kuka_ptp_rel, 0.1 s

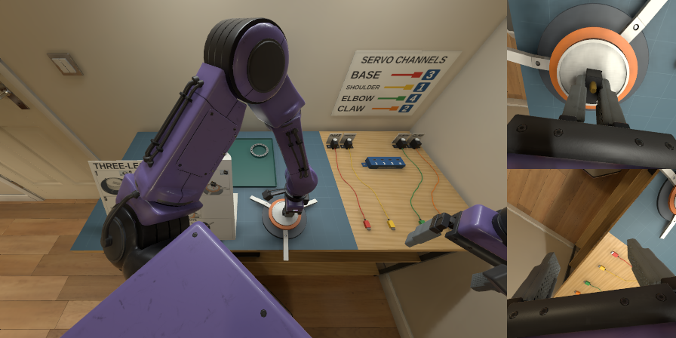R joints 148 42 53 119 100 94 -149, 398 -148 1116, 0 0 -100, 0 100 0, 94. L joints 135 0 15 119 -28 -24 -1, 408 159 858, 0 0 -100, 77 64 0, 19. Torso joints 771. Base. Head 43 52. Camera 105 51 1480, 45 42 -79, 68 -73 0

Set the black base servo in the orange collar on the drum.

L: PTP_REL {A1 -0.27, A2 -0.14, A3 -0.04, A4 -0.18, A5 -0.04, A6 0.15, A7 0.00}
L: GRIP(0.0)
